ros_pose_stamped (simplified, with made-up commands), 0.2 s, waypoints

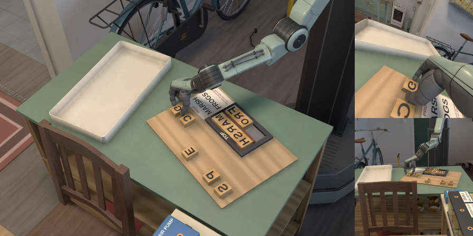R 576 -447 840, 17 -12 -98, -49 -87 3, 25, tips 19 26 149, 19 87 150, 8 52 90, -14 48 80. Camera 1613 183 2130, -57 -35 -75, -46 88 -6
pose: {position: {x: 0.5760, y: -0.4466, z: 0.8398}, orientation: {x: 0.962, y: -0.252, z: 0.097, w: 0.040}}
gripper: {position: 0.0248}
thumb: {thumb_x: 0.0195, thumb_y: 0.0256, thumb_z: 0.1488}
index: {index_x: 0.0194, index_y: 0.0867, index_z: 0.1502}
middle: {middle_x: 0.0079, middle_y: 0.0522, middle_z: 0.0895}
ring: {ring_x: -0.0135, ring_y: 0.0484, ring_z: 0.0798}

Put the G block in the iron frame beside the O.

pose: {position: {x: 0.5769, y: -0.4460, z: 0.8381}, orientation: {x: 0.962, y: -0.252, z: 0.098, w: 0.041}}
gripper: {position: 0.0123}
thumb: {thumb_x: 0.0195, thumb_y: 0.0353, thumb_z: 0.1488}
index: {index_x: 0.0204, index_y: 0.0790, index_z: 0.1502}
middle: {middle_x: 0.0078, middle_y: 0.0524, middle_z: 0.0894}
ring: {ring_x: -0.0135, ring_y: 0.0484, ring_z: 0.0799}
